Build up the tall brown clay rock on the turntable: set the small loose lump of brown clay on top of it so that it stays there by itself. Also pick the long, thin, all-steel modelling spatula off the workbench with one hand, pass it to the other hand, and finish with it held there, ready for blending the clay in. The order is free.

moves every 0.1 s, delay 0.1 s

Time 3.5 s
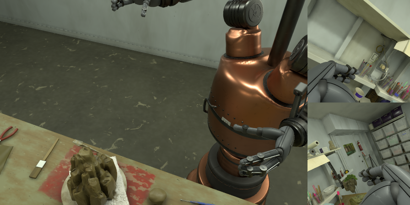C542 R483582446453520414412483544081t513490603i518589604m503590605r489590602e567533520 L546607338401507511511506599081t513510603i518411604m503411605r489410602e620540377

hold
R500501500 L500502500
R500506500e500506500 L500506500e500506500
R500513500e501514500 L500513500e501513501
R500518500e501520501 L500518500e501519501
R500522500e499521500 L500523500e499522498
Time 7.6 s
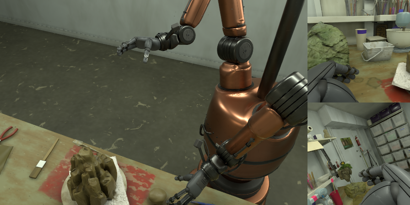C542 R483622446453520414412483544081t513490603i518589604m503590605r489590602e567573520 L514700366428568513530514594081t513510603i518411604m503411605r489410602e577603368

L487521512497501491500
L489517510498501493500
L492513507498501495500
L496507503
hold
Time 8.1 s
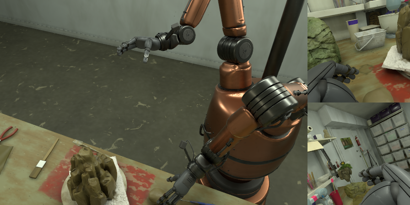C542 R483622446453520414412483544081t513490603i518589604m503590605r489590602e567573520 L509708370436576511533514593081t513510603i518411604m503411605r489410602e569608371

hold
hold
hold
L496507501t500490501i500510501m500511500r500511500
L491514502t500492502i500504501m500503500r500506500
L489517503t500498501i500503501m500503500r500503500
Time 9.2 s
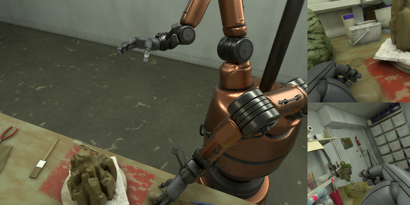C542 R483622446453520414412483544081t513490603i518589604m503590605r489590602e567573520 L503718372436576512533513593066t513498605i518421606m503419605r490421602e562618372

L500499500t500502499i500501499m500502500r500501500
Lt500493500i500503500m500503500r500503500
Lt500507499i500497499m500499500r500498500
Lm500499500
Lt500492500i500510500m500512500r500511500
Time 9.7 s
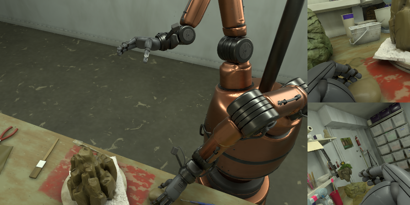C542 R483622446453520414412483544081t513490603i518589604m503590605r489590602e567573520 L503718372436576512533513593064t513498605i518422605m503421605r490422602e562618372

Lt500490500i500512500m500512500r500512500
Li500512500m500512500r500511500
Lt500492500i500506500m500508500r500505500
Lt500503500m500506500r500505500
Li500505500m500501500r500505500
Lt500503499i500505499m500500499
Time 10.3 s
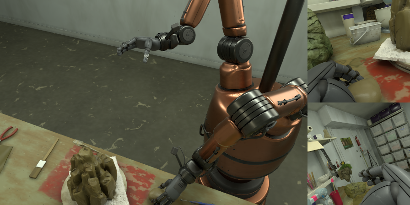C542 R483622446453520414412483544081t513490603i518589604m503590605r489590602e567573520 L503718371436576512533514593050t513495605i518433606m503432606r490435602e562618372

Li500501499m500502499r500504500
Lt500496500i500503499m500503499
Lt500492500i500505499m500504499
Li500505500
Lt500492500m500504500r500503499
Li500505500
Lt500492500
Li500505499m500504499r500503500
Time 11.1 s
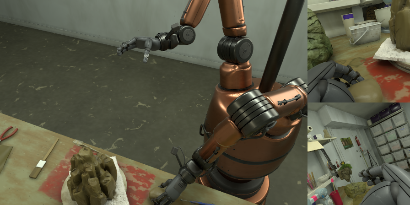C542 R483622446453520414412483544081t513490603i518589604m503590605r489590602e567573520 L503718371436576512533513593047t513496604i518437605m503435605r489440603e562618372

Lm500504499
Li499505499r500504500
hold
L500496500
L500488500
L499479500t500491500
L499472501499499500500
L497465502
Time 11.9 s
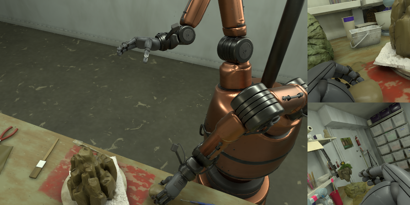C542 R483622446453520414412483544081t513490603i518589604m503590605r489590602e567573520 L503710371436576511532514594047t513496604i517438605m503435605r489441603e565611373

L493459503
L490454504500501500500
L486451505500502500500
L482450507500502500500
L479450508500502500500
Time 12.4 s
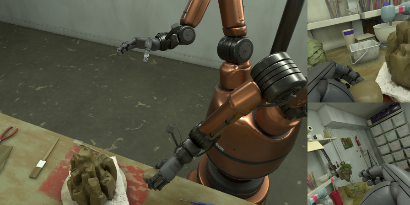C542 R483622446453520414412483544081t513490603i518589604m503590605r489590602e567573520 L496686374436576512534514593047t513496604i517438605m503436605r489441603e576593381

L478451509500502500500
L478451509500502500500
L476452508500502500500
L474454507500502500500
R500500500 L468459505500502500500
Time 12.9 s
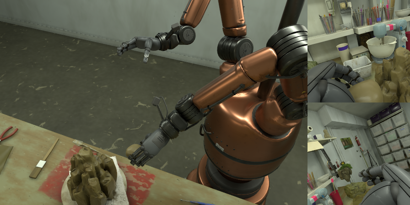C542 R484622446453520414412483544081t513490603i518589604m503590605r489590602e567573520 L483660378437576514537514592047t513496604i517438605m503436605r489441603e583583390

L460469502500502500500
L455480498
L455490496
L458497497499501500500
L463501498
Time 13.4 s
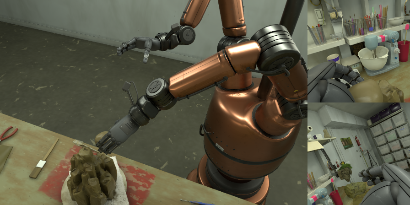C542 R483622446453521414412483544081t513490603i518589604m503590605r489590602e567573520 L461651378437576516540514591047t513496604i517438605m503436605r489441603e571589395

L468503499500501501500
L474504500
L479504501
L483504502
L489503502
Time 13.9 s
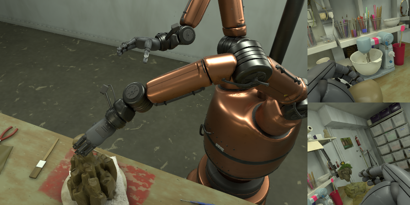C542 R483622446453520414412483544081t513490603i518589604m503590605r489590602e567573520 L447653378437576516541514590047t513496604i517438605m503436605r489441603e560599396

hold
L500499500
hold
hold
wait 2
L500500497
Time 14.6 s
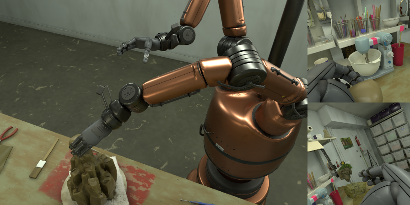C542 R483622446453520414412483544081t513490603i518589604m503590605r489590602e567573520 L445653378437576516541514590047t513496604i517438605m503436605r489441603e559601396

L500501495
L500501495
L500502496
L500504498
L500505500
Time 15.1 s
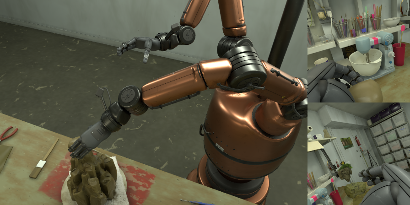C542 R483622446453520414412483544081t513490603i518589604m503590605r489590602e567573520 L445654376437576516540514590047t513496604i517438605m503436605r489441603e559602395

L501505501
L501505501
L501505500
L500506500
L500498500
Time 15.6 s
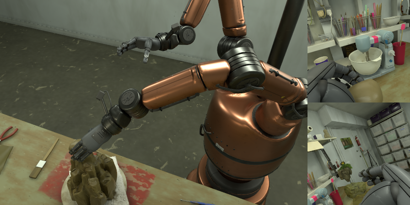C542 R484622446453520414412483544081t513490603i518589604m503590605r489590602e567573520 L445657376437576516540514590047t513496604i517438605m503436605r489441603e558602395

L500497500m500503500
hold
Li500505500
hold
Lm500504499
Li500504499m500503499r500502500
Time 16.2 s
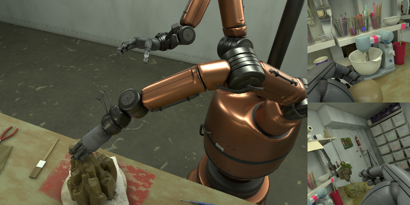C542 R483622446453520414412483544081t513490603i518589604m503590605r489590602e567573520 L445657376437576516540514590046t513496604i517438605m503436605r489441603e558602395

Lt500497501i500496501m500496500r500493501
Lt499506501i500484501m500485501r500482501
Lt500511500i500480500m500481500r501477499
Lt500512499m500483499r501481499
Lt500507499i500490499r500488498
Li500495499
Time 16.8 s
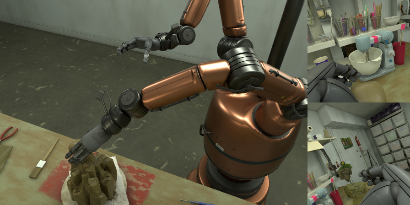C542 R483622446453520414412483544081t513490603i518589604m503590605r489590602e567573520 L445657376437576516540514590079t513507604i518417606m503416605r490416603e558602395

Lt500499500
Lt500499500
hold
hold
hold
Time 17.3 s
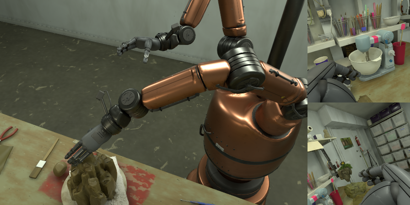C542 R483622446453520414412483544081t513490603i518589604m503590605r489590602e567573520 L445657376437576516540514590078t513507604i517418606m503414605r489414602e558602395

L502498500
L506492499
L512486497
L517480496
L519477495
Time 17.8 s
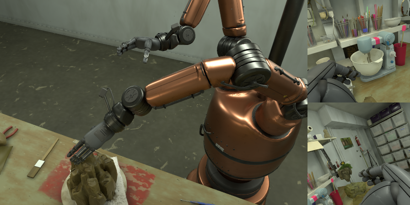C542 R483622446453520414412483544081t513490603i518589604m503590605r489590602e567573520 L450651375437576516540514590078t513507604i517418606m503414605r489414602e563597394

L519477495
L518479496
L515482496
L511486497
L506493498
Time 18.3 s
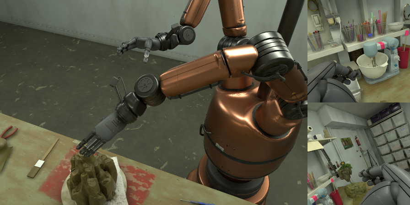C542 R483622446453520414412483544081t513490603i518589604m503590605r489590602e567573520 L458641373437576516540514590078t513507604i517418606m503414605r489414602e572590392

L502498500
hold
hold
hold
hold
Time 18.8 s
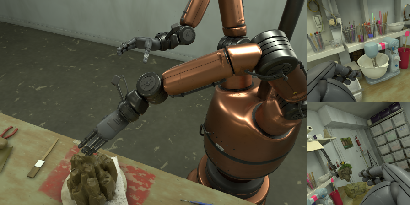C542 R483622446453520414412483544081t513490603i518589604m503590605r489590602e567573520 L459640373437576516540514590078t513507604i517418606m503414605r489414602e573589392

hold
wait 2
R494504505501501499500
R486509510502501497500
R479515515503502496500
R474518518504503495500
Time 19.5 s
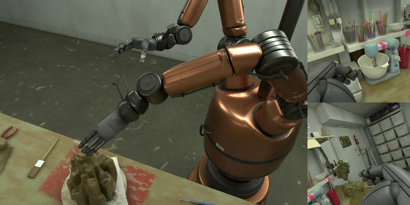C542 R478626450452524416412485545081t513490603i518589604m503590605r489590602e565574519 L459640373437576516540514590078t513507604i517418606m503414605r489414602e573589392

R469521521504503494500
R466524524504503493500
R463526526505504493500
R462525526506504493500
R463525525506504493500
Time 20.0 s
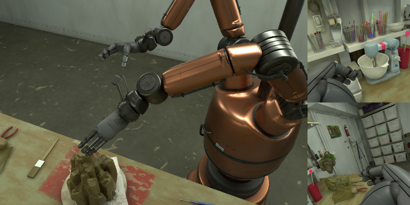C542 R459639463451538421414491550081t513490603i518589604m503590605r489590602e554577517 L459641373437576516540514590078t513507604i517418606m503414605r489414602e573589392

R464525525505504493500
R465524525505504493500
R466523524505504493500
R469521522504503494500
R472519519504503495500
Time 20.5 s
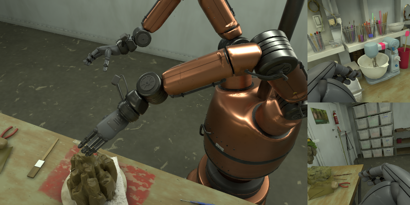C542 R441652476452551428416498555081t513490603i518589604m503590605r489590602e541584515 L459641373437576516540514590078t513507604i517418606m503414605r489414602e573589392

R477516516503503496500
R481513514503502497500
R485510510502502497500
R489507508
R495503504501501499500
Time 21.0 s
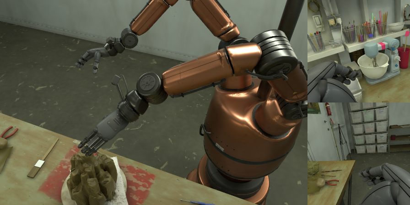C542 R431660483452557433418500558081t513490603i518589604m503590605r489590602e534590514 L459641373437576516540514590078t513507604i517418606m503414605r489414602e573589392

R499501501
hold
hold
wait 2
Li500496499m500501500
Lt500501500i499495499m500513499r500507501
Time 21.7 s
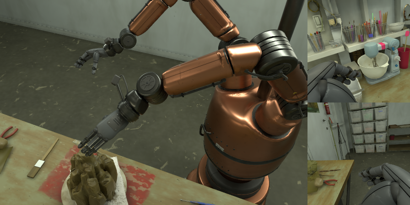C542 R430660483452557433419500558081t513490603i518589604m503590605r489590602e534590514 L459641373437576516540514590078t513507604i517418606m503414605r489414602e573589392

Lt500502500i497494498m501537486r500526496
Lt500503499i496495498m501543470r502549475
Lt500503499m502534461r502545460
Li498498499m501515471r503525459
Lt500501500r501506475
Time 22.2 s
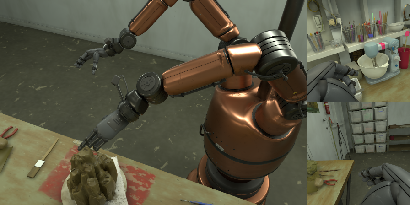C542 R430660483452557433419500558081t513490603i518589604m503590605r489590602e534590514 L459641373437576516540514590061t513510603i514411604m504461572r491465573e573589392

Lm500501495r500499491
Lr500500497
L502501505t500492501i499508500m500500499
L504503513500501499500t500488497i500512494
L507505524500501498500t500488495i500512492
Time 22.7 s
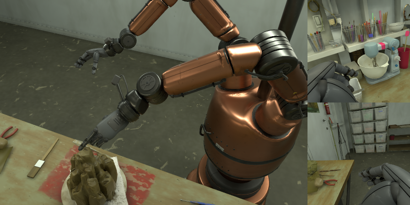C542 R430660483452557433419500558081t513490603i518589604m503590605r489590602e534590514 L459641374437576517541514590054t513507604i512417605m505463563r492466556e573589393

L509508533500502498500t500488488i500511487
L511512540500502498500t500489489i500510491
L511516544501502497500t501489492i501510495
L508521546501503496500t501489496i501510499
L504528545500503496500i501508500
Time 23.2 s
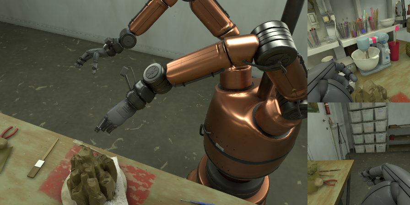C542 R430660483452557433419500558081t513490603i518589604m503590605r489590602e534590514 L464647394441578519544511589026t513488592i513435592m505463563r492466556e573586399

L500534542500503497500t501491499
L496538536501503497500t500496500i500501499
L492542531501503497500t499501500i500503499m500500498r500500498
L488544527500502497500t500502500m500501500r500500499
L485545523500502497500t500498500i500502500m500501500
